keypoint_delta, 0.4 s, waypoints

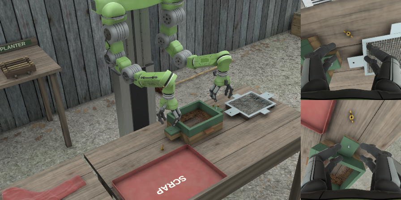R 47 1023 1446, 0 100 -1, -91 0 42, 45, tips 18 -31 146, 18 31 147, -18 31 147, -18 -31 147. L 372 1052 1719, 0 100 0, 93 0 37, 75, tips 18 46 146, 18 -45 146, -18 -46 146, -18 46 146. Base. Camera 1150, -3 52 85, 100 5 0

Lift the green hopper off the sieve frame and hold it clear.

R552498594494499482508499520t500500500i500501500m500500500r500500500 L517492480504500427496500571t500500500i500500500m500500500r500500500 B500500500
